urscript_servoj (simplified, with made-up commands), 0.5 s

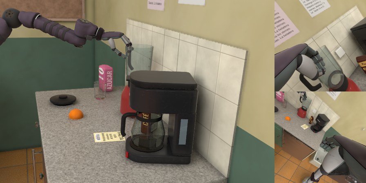R joints -21 3 -21 66 7 83 -44, 514 -337 1343, 0 0 -100, 77 64 0, 114, tips 15 -24 137, 21 109 141, 4 109 141, -13 110 136, -28 111 118. L joints 47 24 31 84 -132 7 101, 765 521 1217, 55 16 -82, -79 -23 -57, 0, tips 15 -33 139, 21 -49 140, 4 -46 139, -13 -48 135, -28 -65 120. Torso joints 539. Camera 1288 -831 1496, -30 90 -31, 94 33 4
right: servoj([-0.3624, 0.0573, -0.3682, 1.1604, 0.1136, 1.4436, -0.7698])
right: rq_move(0)
right: set_thumb([0.015, -0.024, 0.137])
right: set_index([0.021, 0.109, 0.141])
right: set_middle([0.004, 0.109, 0.141])
right: set_ring([-0.013, 0.110, 0.136])
right: set_little([-0.028, 0.111, 0.118])
left: servoj([0.8180, 0.4159, 0.5340, 1.4728, -2.3023, 0.1164, 1.7691])
left: rq_move(255)
left: set_thumb([0.015, -0.033, 0.139])
left: set_index([0.021, -0.049, 0.140])
left: set_middle([0.004, -0.046, 0.139])
left: set_ring([-0.013, -0.048, 0.135])
left: set_little([-0.028, -0.065, 0.120])
set_torso([0.539])

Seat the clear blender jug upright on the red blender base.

right: servoj([-0.3622, 0.0583, -0.3683, 1.1603, 0.1138, 1.4431, -0.7701])
left: servoj([0.8269, 0.4268, 0.5461, 1.4705, -2.3114, 0.1226, 1.7689])
left: rq_move(236)
left: set_thumb([0.016, -0.027, 0.139])
left: set_index([0.021, -0.055, 0.140])
left: set_middle([0.004, -0.052, 0.140])
left: set_ring([-0.013, -0.054, 0.135])
left: set_little([-0.028, -0.069, 0.120])
